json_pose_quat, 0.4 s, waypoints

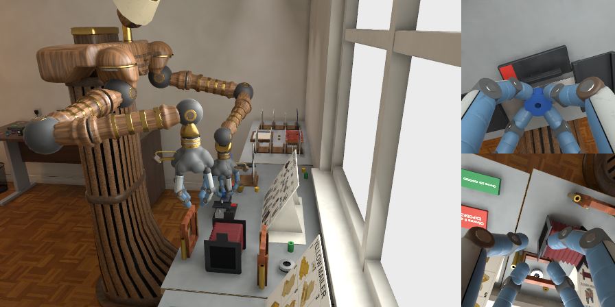R 458 -581 320, 0 0 -100, 46 89 0, 44, tips 0 -32 179, 32 0 179, 0 32 179, -32 0 179. L 473 -101 100, 0 0 -100, 46 -89 0, 28, tips 0 23 177, 24 0 177, 0 -24 177, -24 0 177. Base. Camera 728 -1551 835, -14 93 -34, 99 14 -2
{"right": {"position": [0.458, -0.581, 0.320], "rotation": [0.002, 0.235, 0.972, -0.001], "gripper": 0.044, "thumb": [0.000, -0.032, 0.179], "index": [0.032, 0.000, 0.179], "middle": [0.000, 0.032, 0.179], "ring": [-0.032, 0.000, 0.179]}, "left": {"position": [0.473, -0.101, 0.100], "rotation": [0.001, -0.972, -0.237, -0.002], "gripper": 0.028, "thumb": [0.000, 0.023, 0.177], "index": [0.024, 0.000, 0.177], "middle": [0.000, -0.024, 0.177], "ring": [-0.024, 0.000, 0.177]}, "base": [0.000, 0.000, 0.000]}

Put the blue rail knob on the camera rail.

{"right": {"index": [0.033, 0.000, 0.179], "ring": [-0.033, 0.000, 0.179]}, "left": {"position": [0.473, -0.101, 0.102], "rotation": [-0.002, -0.999, -0.037, -0.002], "gripper": 0.029, "thumb": [0.000, 0.025, 0.177], "index": [0.025, 0.001, 0.177], "middle": [0.000, -0.025, 0.178], "ring": [-0.025, 0.000, 0.177]}}
